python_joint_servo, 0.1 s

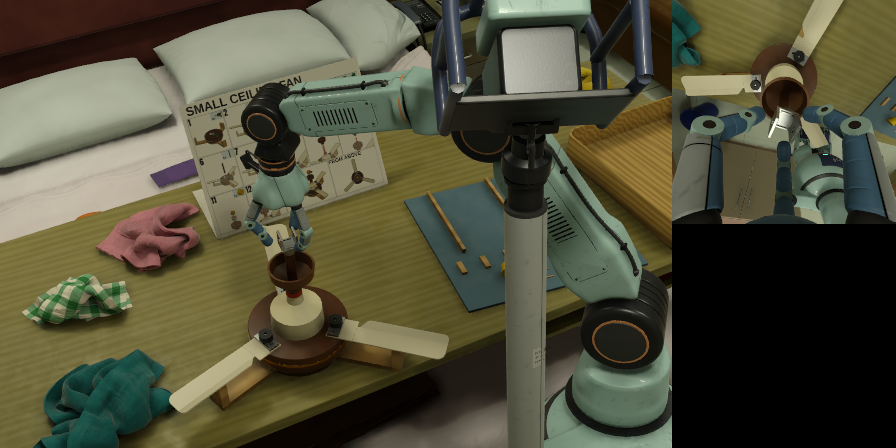R joints -45 25 74 -6 75 149, 396 379 282, 0 -1 -100, -23 -97 1, 49, tips 0 -33 146, 28 16 146, -28 16 146. Torso joints 266. Base. Camera -707 728 1290, 70 -28 -65, -42 -91 -6
arm.servo_j([-0.779, 0.440, 1.297, -0.108, 1.309, 2.601])
arm.gripper.move(0.049)
arm.move_thumb(0.000, -0.033, 0.146)
arm.move_index(0.028, 0.016, 0.146)
arm.move_middle(-0.028, 0.016, 0.146)
torso.move(0.266)
base.move(0.000, 0.000, 0.000)

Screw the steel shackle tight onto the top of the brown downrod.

arm.servo_j([-0.781, 0.438, 1.299, -0.112, 1.306, 2.124])
